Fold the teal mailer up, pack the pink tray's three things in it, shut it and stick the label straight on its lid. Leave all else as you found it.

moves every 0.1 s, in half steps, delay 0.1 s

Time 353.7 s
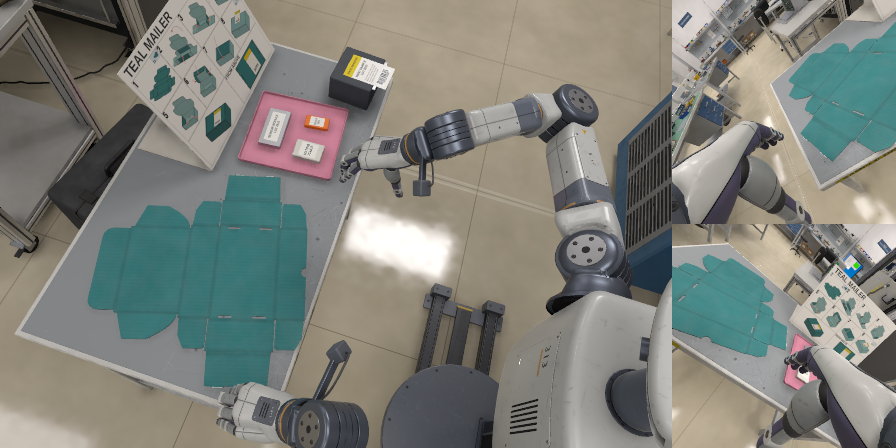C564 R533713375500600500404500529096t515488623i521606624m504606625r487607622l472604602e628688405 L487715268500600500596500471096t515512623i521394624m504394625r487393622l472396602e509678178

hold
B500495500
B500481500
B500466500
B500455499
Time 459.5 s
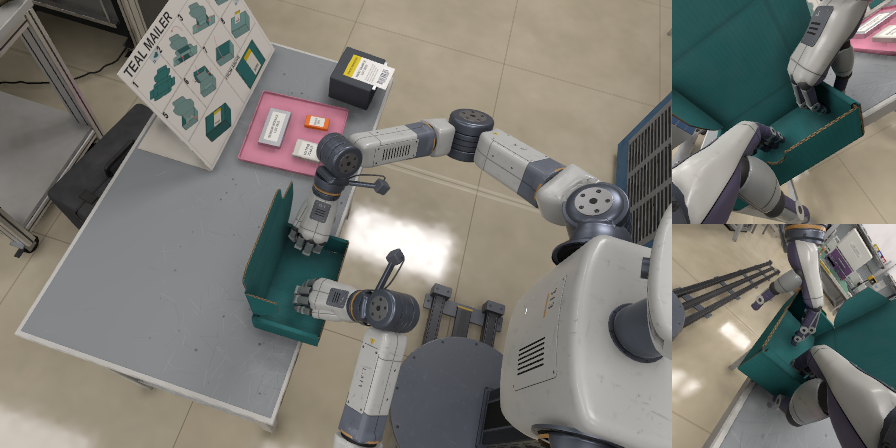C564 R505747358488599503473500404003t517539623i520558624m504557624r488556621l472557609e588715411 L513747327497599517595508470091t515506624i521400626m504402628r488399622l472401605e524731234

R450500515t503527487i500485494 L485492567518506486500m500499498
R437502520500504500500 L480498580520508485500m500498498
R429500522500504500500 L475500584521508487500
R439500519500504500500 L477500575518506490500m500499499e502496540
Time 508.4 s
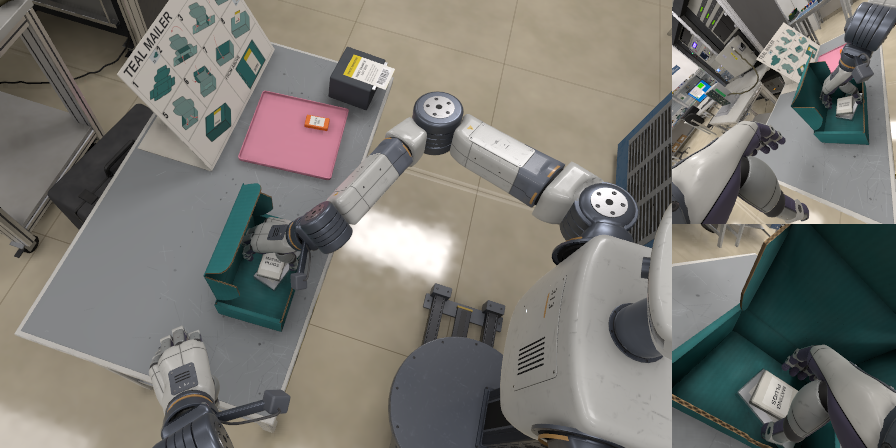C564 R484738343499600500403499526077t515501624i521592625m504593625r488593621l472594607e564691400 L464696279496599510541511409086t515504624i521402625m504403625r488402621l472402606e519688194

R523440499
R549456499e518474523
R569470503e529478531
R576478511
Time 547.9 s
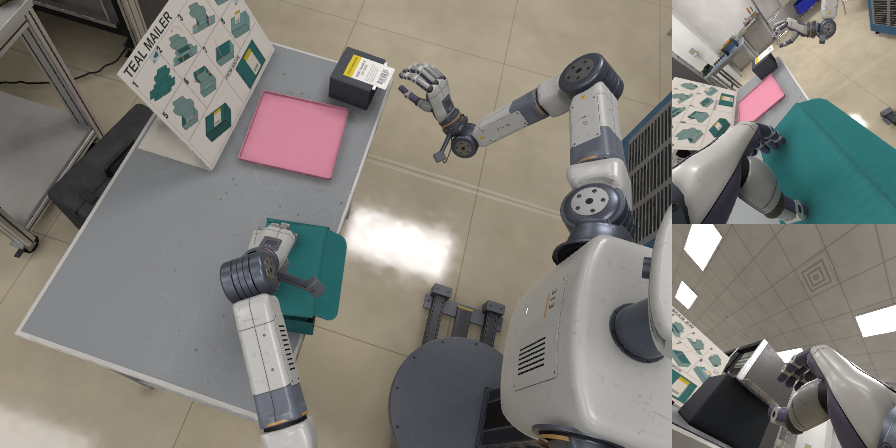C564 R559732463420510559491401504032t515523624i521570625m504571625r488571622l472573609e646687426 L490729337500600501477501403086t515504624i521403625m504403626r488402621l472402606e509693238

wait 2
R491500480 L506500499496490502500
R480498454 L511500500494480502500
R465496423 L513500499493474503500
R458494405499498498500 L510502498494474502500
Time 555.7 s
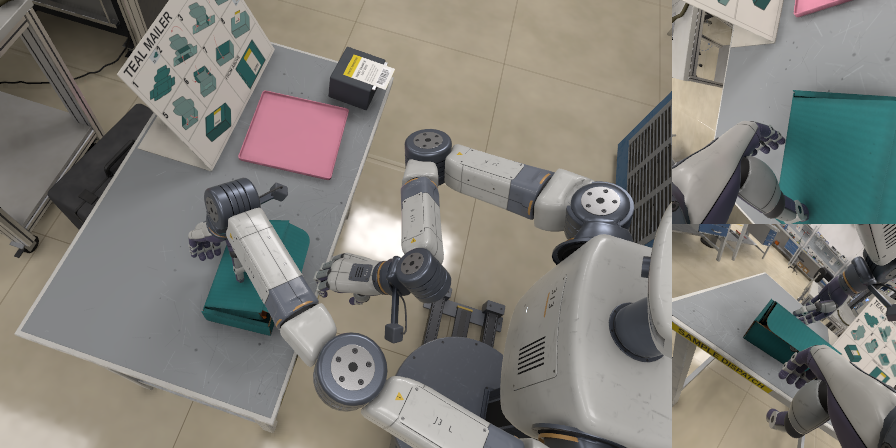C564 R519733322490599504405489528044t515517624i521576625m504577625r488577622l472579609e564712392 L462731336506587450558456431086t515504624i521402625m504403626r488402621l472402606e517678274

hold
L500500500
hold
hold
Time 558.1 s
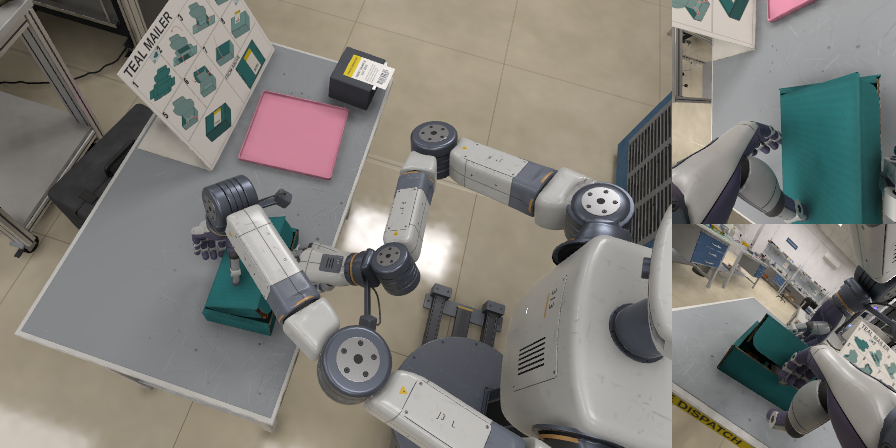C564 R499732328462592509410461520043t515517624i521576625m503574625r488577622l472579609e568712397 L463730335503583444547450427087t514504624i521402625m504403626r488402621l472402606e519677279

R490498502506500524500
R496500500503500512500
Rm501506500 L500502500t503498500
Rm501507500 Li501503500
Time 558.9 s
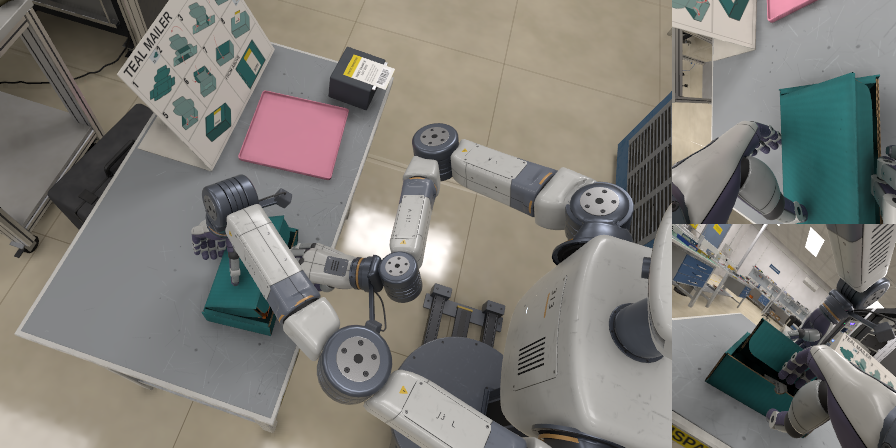C564 R496732329449585512417448519044t515517624i521576625m504576625r488577622l472579609e569714397 L463730335502584445547451427087t513505624i521403625m504403626r488402621l472402606e518677277

R494510501503500518500 L502508495513494505500t505497501
R496516502503500518500e510510502 L504508494513494505500
R499516503503500516500 L505510496514496507500
R499512503504500514500 L505510496514496507500t505497501
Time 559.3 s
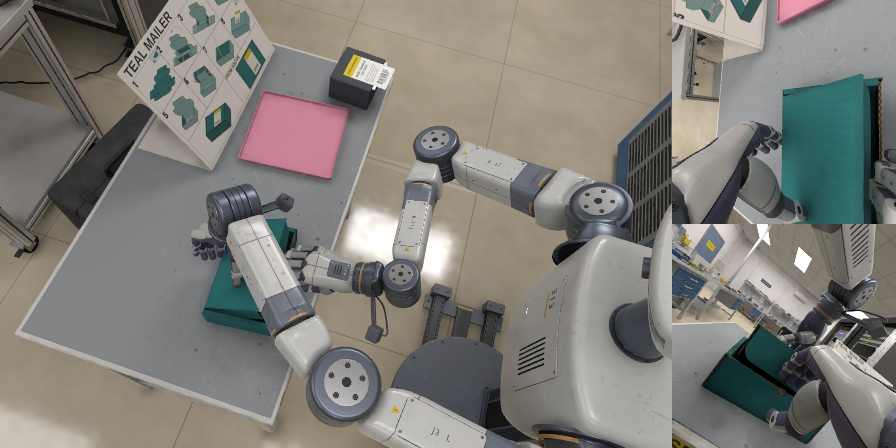C564 R496734329439578513424437517043t515517624i521576625m504575625r488577622l472579609e571716398 L463731335501587451552458426087t514505624i521403625m504403626r488402621l472402606e514677269

R500512500503500512500m500508502 L505510496514496507500t506497501
R500510500501500508500 L505512496513496505500t506496501
R498510501502500506500 L505512496514498507500
R496506502502500504500 L506512498511498506500
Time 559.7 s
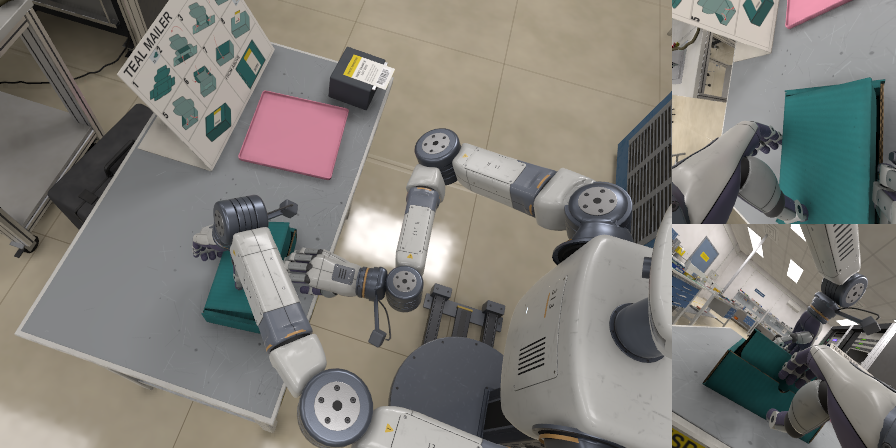C564 R497736329434573515428432516043t515517624i521576625m504575626r488577622l472579609e573719397 L463732335498590457556466424086t514504624i521403626m504403626r488402621l472402606e512678262

Rm500509501
L504510498t506496501
Ri500501500m500510501
Rm500511501 Li501503500
L502510499505500502500t507496501i501503500
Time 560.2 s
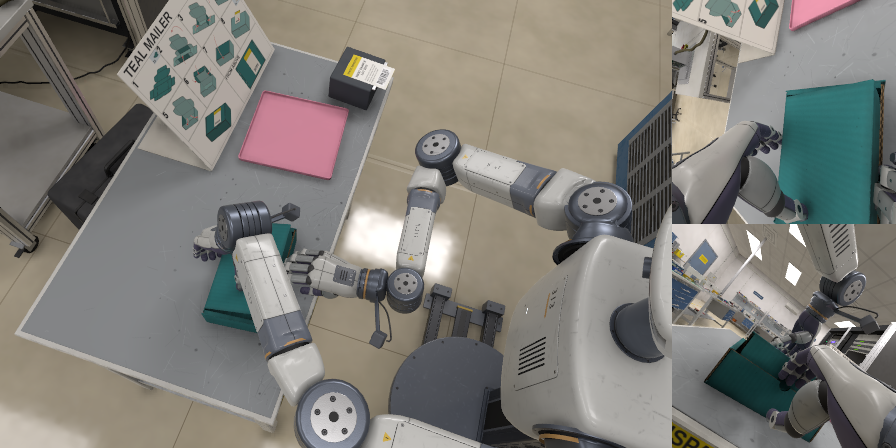C564 R497736328433572515429431515043t515517624i521576625m504574625r488577622l472579609e573719397 L463732334497591459557468424086t514504624i521403625m504403626r488402621l472402606e511678261

R496498502 L501512497508498503500
R498498501m499512501 L500512496511496506500
R500500500 L500514496514494507500
R504500500 L501514497515494509500
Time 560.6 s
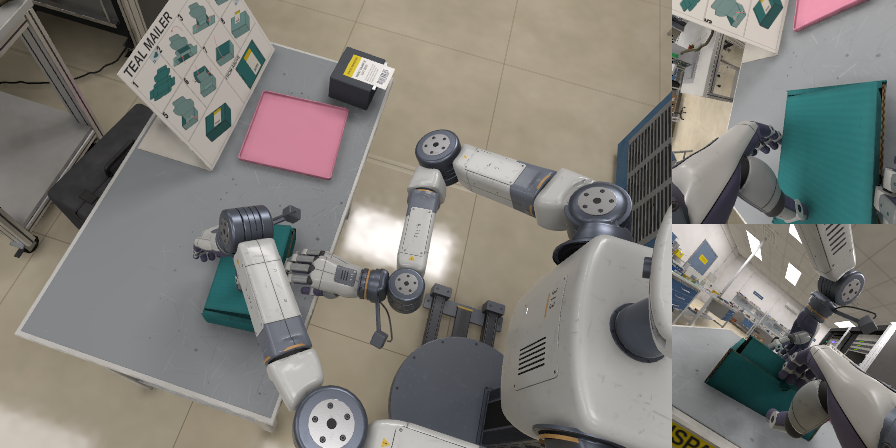C564 R497736328433572515429431515045t515517624i521576625m504578626r488577622l472579609e573719397 L463733334496593463560473424086t515504625i521403625m504403626r488402621l472402606e510678257

R508496499 L502512499515494509500
R512488502m500506500 L504512498515494509500i500502501
R505478511499498492500 L502512499513496510500
R494474522496496486500m501494499 L502510499512496508500t504497500
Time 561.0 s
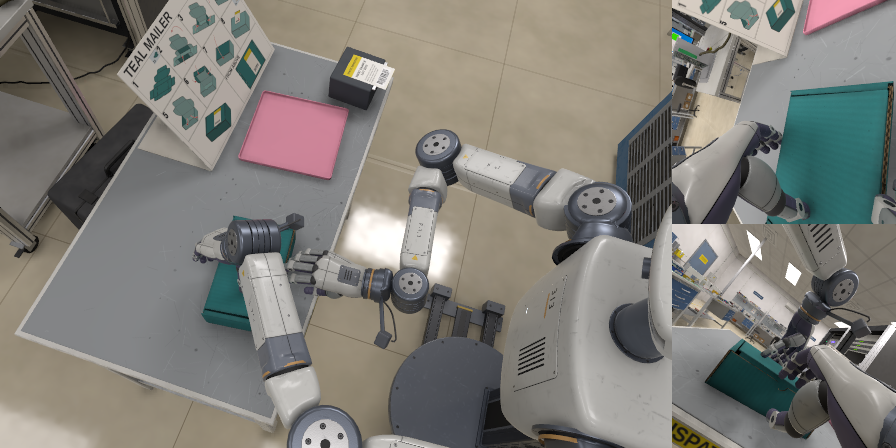C564 R499734329434574514428432515049t515517624i521576625m503585626r488577622l472579609e574718398 L463734334491595471564483425085t517503625i522404626m504403626r488402621l472402606e509680251

R479480528497496482500m501492500e502464525 L503508501509496507500e496500480
R470494528497498482500m500493500e500468520 L503508501509496505500t503497500i499499500
R474512520498500486500m500496500e498480510 Li499498500
R483524511497500488500e502496504 L500506500t503496501
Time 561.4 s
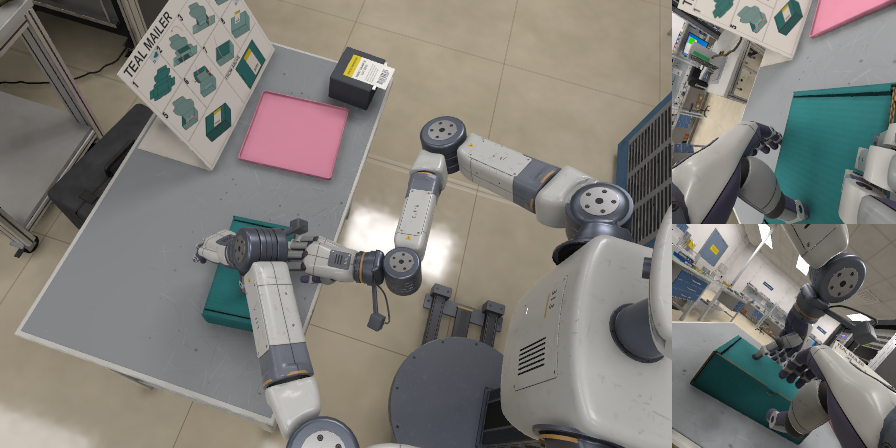C564 R495732333442580512421440515045t515517624i521576625m504578626r488577622l472579609e574713402 L463735334488596475565488425086t516504624i521404626m504403626r488402621l472402606e509679249

R493520503
hold
hold
hold
R498508501500498500500
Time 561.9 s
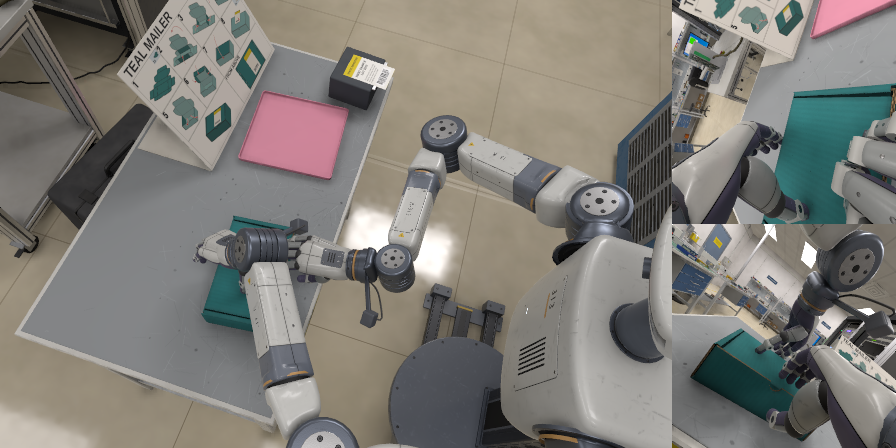C564 R494735334445583511419444516044t515517624i521576625m504577626r488577622l472579609e574713402 L463735334489596475565488425086t516504624i521403626m504403626r488402621l472402606e509679249

R498516501500494500500 Lt503496501
R499520503
R500520500
R500518500
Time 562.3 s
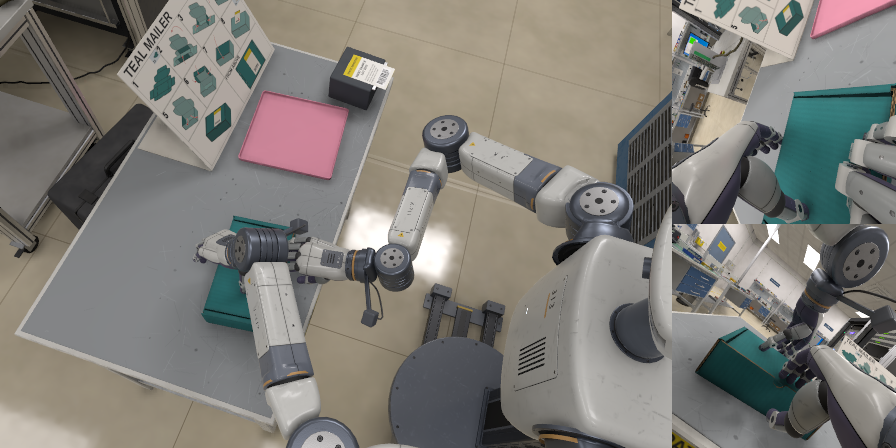C564 R494737334444582510419443513045t515517624i521576625m504578625r488577622l472579609e576714403 L463734334489596475565489425086t515504624i521403626m504403626r488402621l472402606e509680249

R500522500
R498522501m500497500
Ri500499500m500496500
Ri500498500m500495500
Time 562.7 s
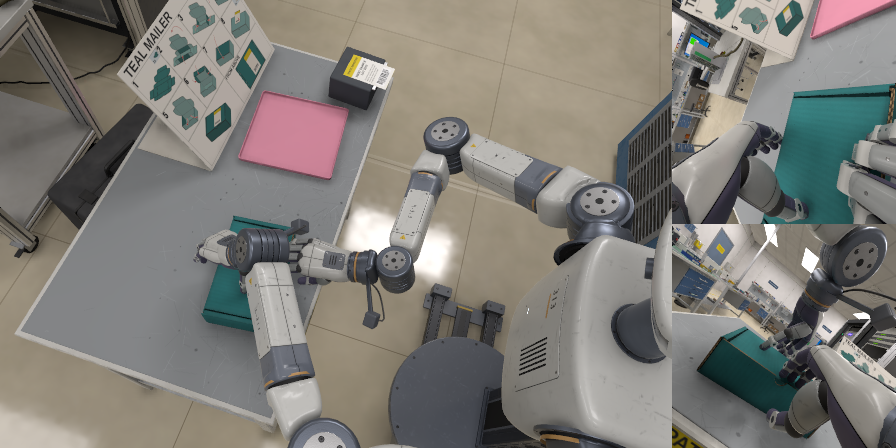C564 R494738334442581510420442513047t515517624i521578625m504580625r488577622l472579609e576715403 L464734334488596475565489425085t515503625i521403626m504403626r488402621l472402606e508680249

Ri500497500m500494501
Rm500493501 Lt503498501
R496514502 L496506502
R496506502i500497500m501492500 L496502502t503498500
R496496502i501497500m501492500 L496496500t503499500
R496486502m501492500 L496492500
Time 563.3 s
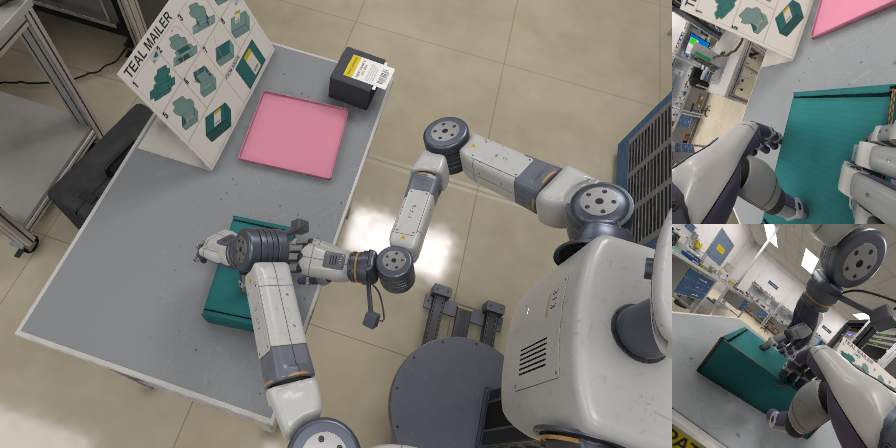C564 R494738334443581510420442513045t515517624i521576626m504578626r488577622l472579609e576715403 L463734334489596475565489425085t516503625i521403626m504403626r488402621l472402606e508679249

R498480501498498496500i500499500m500493499 L496488500
R500474500i500501500m500497499e493480505 L496488502t499501500
R501478502m500503500 L498490501t498502500
Rm500505500 Lt497502500
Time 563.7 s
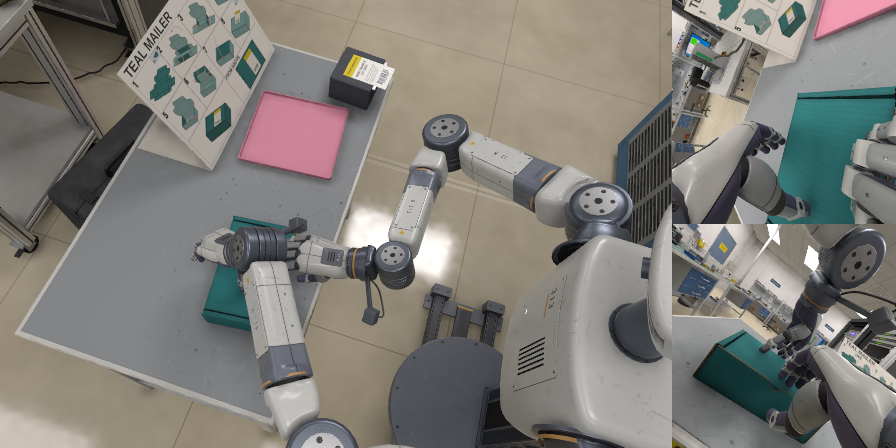C564 R494734334444583509418444513041t515517624i521575626m504571625r488577622l472579609e575713403 L463733334488596476566489425084t518502625i521403626m504403626r488402621l472402606e509679248

hold
hold
Rm500501500
R504500500501500502500t500505500i500495500m500495500r500494500l500496500 Lt500496500i500504500m500505500r500506500l501505502
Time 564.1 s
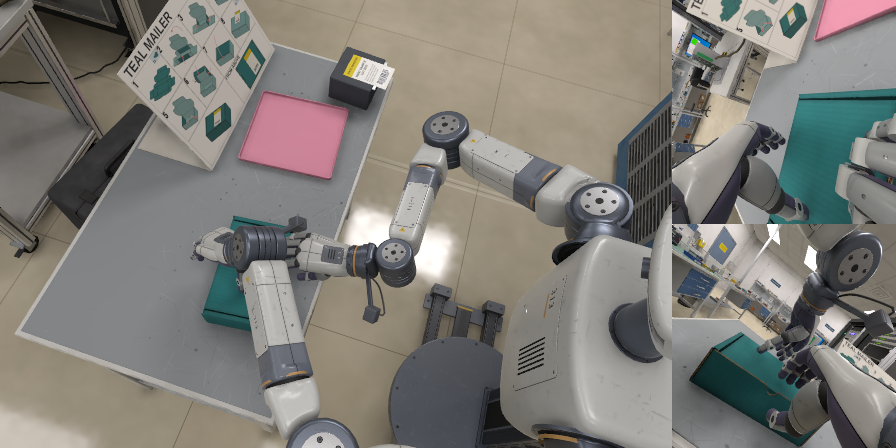C564 R494733334444583509418444513043t515517624i521576626m504576625r488577622l472579609e575711404 L463732334488596476566489425087t515504625i521403626m504403626r488402621l472402606e509678248

R525502502502502510500 Lt500490500i500510500m500511500r500512500l501510503
R549502508504504520500t500505500l500496500 L498496501m500511500r500512500l500510503
R560498523507508527500t500508499i499496499l500497500 L498480501t500492499i500509499m500512499r500512500l500511501
R556492539511512532500t500500499i500499500e544516522 L496462502t500492499i500509499m500512499r500512500l500513500
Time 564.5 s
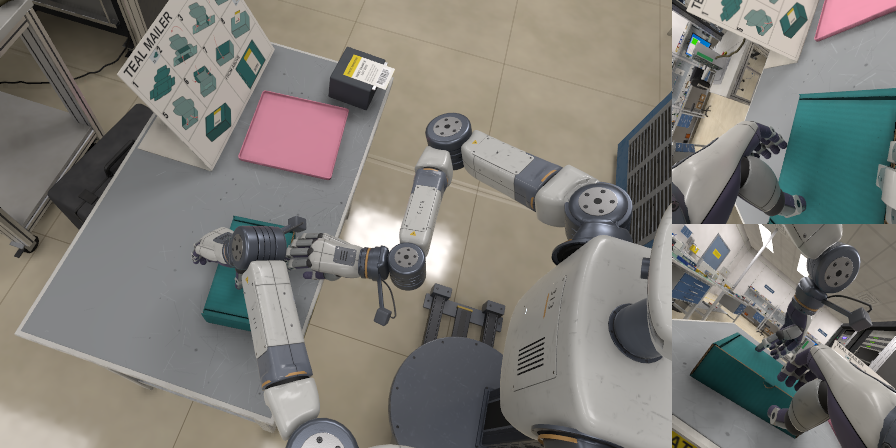C564 R501732336436575513426434514032t515524624i521570625m504571625r488571622l472574609e580715406 L462731334488596476566489425065t515494625i521413626m504415625r488416621l472414609e509678249

R545488555514516533500t500499500e543508525 L495456498504512498500t500491500i500511500m500512500r500511500l500511500
R534488566514518533500t500498500e546504526 L495460493507524495500t500489500i500511500m500504500r500505500l500505500
R533494577513520531500e554504529 L497468488508532492500t500490500i500505500m500504500r500504500l500502500
R537498588515520531500e563500532 L499474487507536491500t500497500i500504500m500503500r500502500
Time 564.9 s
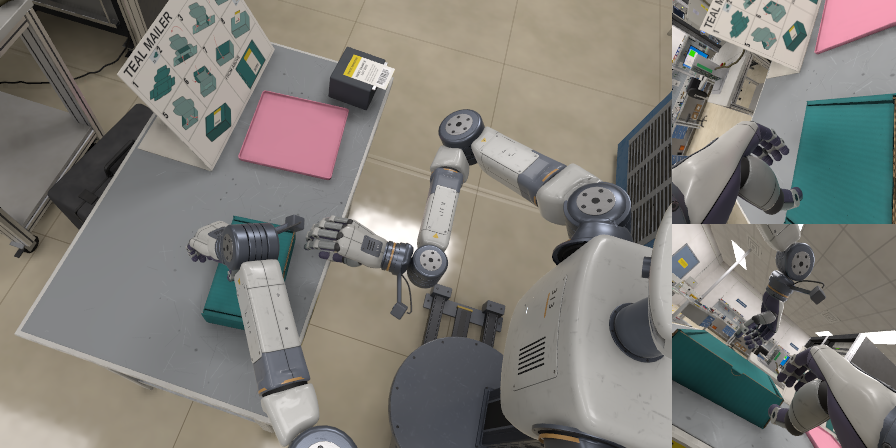C564 R509730350423557527444418514032t515523624i521570626m504571625r488571622l472573609e589716411 L461723333488597481555490417042t515482625i521426625m504425625r488426622l473425609e508676245

R543502597516520532500e569494534 L499480487507538491500t500497500
R547506602516520532500e573490534 L500482489509538490500t500494499i500504500m500501500
R549506605514520529500e574484532 L499484487509538490500t500498500i500501500
R550506607513518525500e576478531 L499484487509538490500
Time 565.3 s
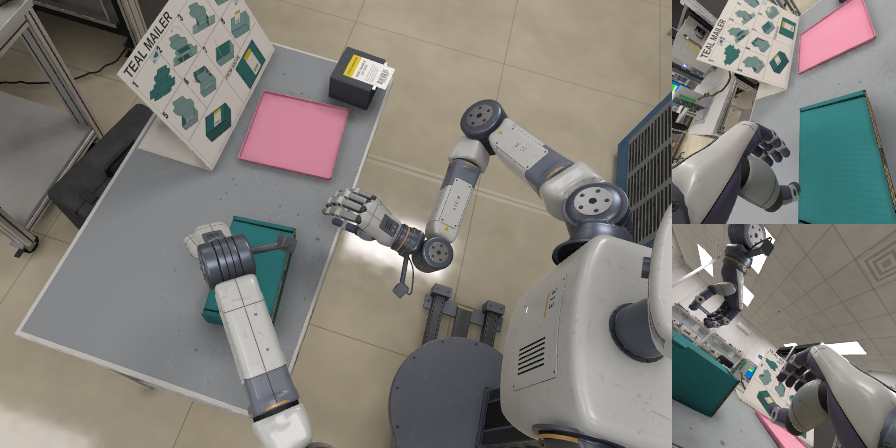C564 R518729370418537543465407511032t515523624i521570626m504571625r488571622l472573609e604714418 L462719331491599489531492405034t515477624i521429625m504428625r488427622l473425609e508678241

R549504610509514522500e578468530 L497482488507538491500
R549504612508512518500e577460528 L499482487507538491500
R549504612506510515500e576456524 L500482489507538491500
R551504609508508514500e571458518 L499482487509538490500
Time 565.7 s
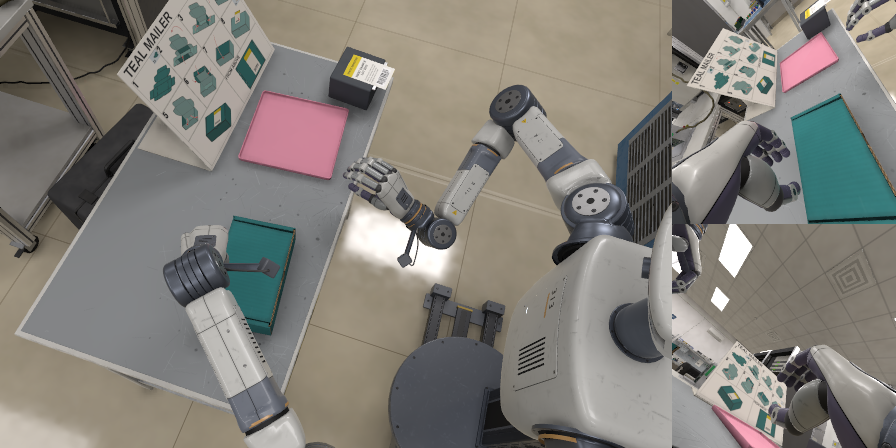C564 R528730392418523552478403508032t515523624i521570626m504571625r488571622l472573609e620707424 L461715329495600496505496400036t515479625i521428625m504427625r488427622l473425609e508680241

R551502609507508512500e566458513 L498482490509536492500
R549502610505508513500e559458510 L499484492508534492500
R549504612504506509500 L499490494504522494500
R549506612502506506500
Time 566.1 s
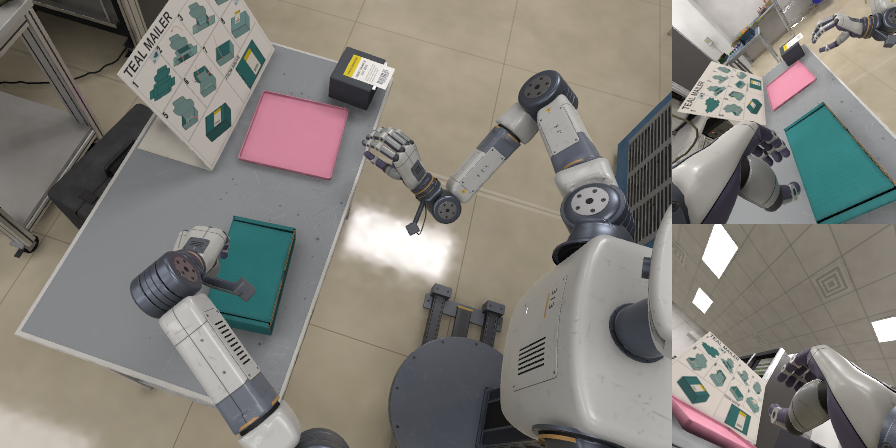C564 R538730415418514556487401505032t515523624i521570626m504571625r488571622l472573609e632698426 L462712328501600502483502402036t515479625i521428625m504427625r488427622l473425609e508680246

R549506612502504504500
R549506612
R549506612501502502500
R551506611501502502500
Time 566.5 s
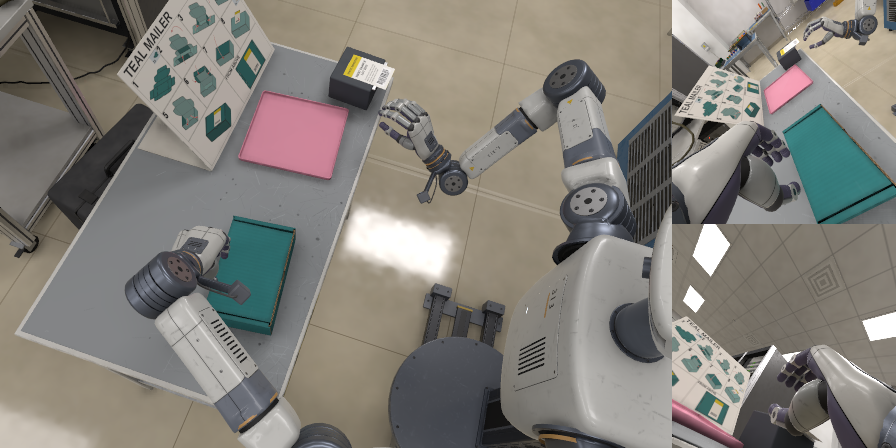C564 R548731437419511558489401504032t515523624i521570626m504571625r488571622l472573609e642690426 L461712328501600502482502402036t515479625i521428625m504427625r488427622l473425609e508680246

R551506609501502502500
R548506608501502502500
R540506589
R531504567501502502500
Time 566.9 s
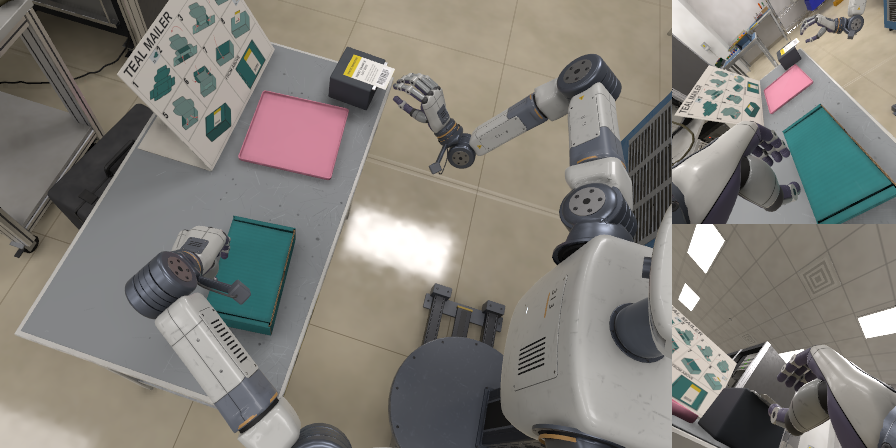C564 R557732458419510558490401504032t515523624i521570626m504571625r488571622l472573609e646687426 L461712328501600502482502402036t515479625i521428625m504427625r488427622l473425609e508680246

R516502537
R506500515
hold
hold
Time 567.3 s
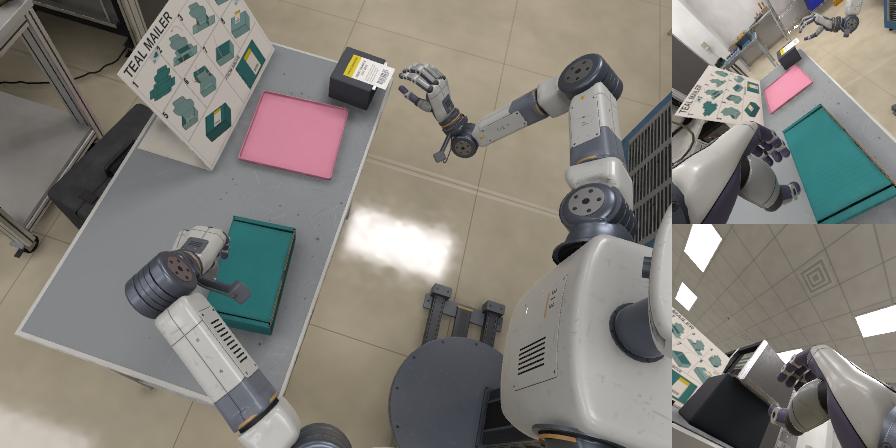C564 R559732463420509559491400503032t515523624i521570626m504571625r488571622l472573609e646687426 L461712328501600502482502402036t515479625i521428625m504427625r488427622l473425609e508680246

hold
R486504504500502500500
R473506509
R466506512
R466504512
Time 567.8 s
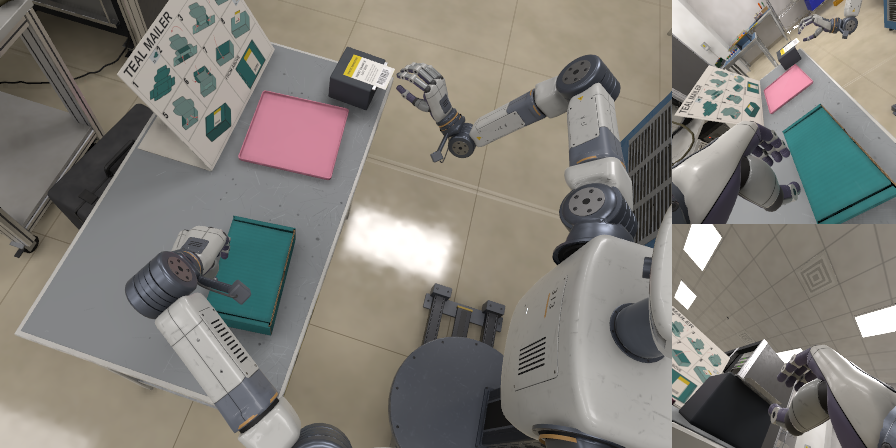C564 R556733464420509559491400503032t515523624i521570626m504571625r488571622l472573609e644689426 L461712328501600502482502402036t515479625i521428625m504427625r488427622l473425609e508680246

R472500512
R476500510
R485500506
hold
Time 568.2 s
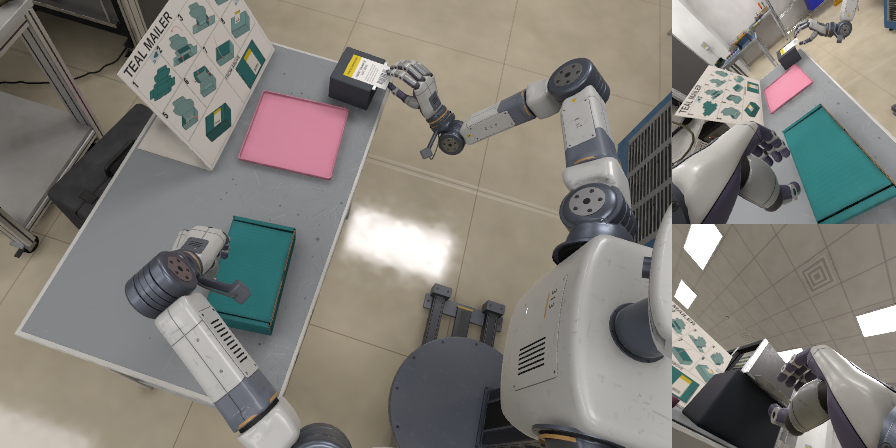C564 R551733466420509559491400503032t515523624i521570626m504571625r488571622l472573609e641691426 L461712328501600502482502402036t515479625i521428625m504427625r488427622l473425609e508680246

hold
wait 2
Rt500504501i500494500m500495500r500494500l500495500
hold
Rt500504500i500494500m500495500r500494500l501495500
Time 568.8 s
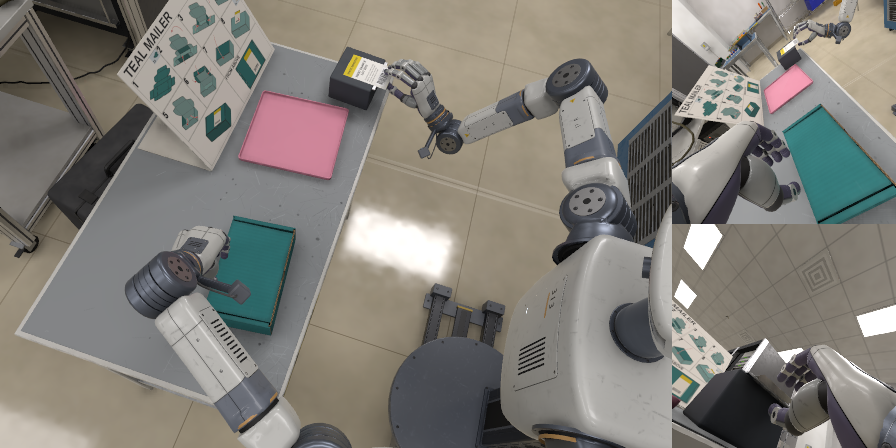C564 R550733466420509559491400503028t515525624i521567626m504568625r488568622l472571609e641691426 L461712328501600502482502402036t515479625i521428625m504427625r488427622l473425609e508680246

Rt500505500i500494500m500495500r500494500l501494500
Rt500505500i500494500m500495500r500494500l500494500
Rt500504500i500494500m500495500r500494500l500495500
Rt500505500i500494500m500495500r500494500l500495500
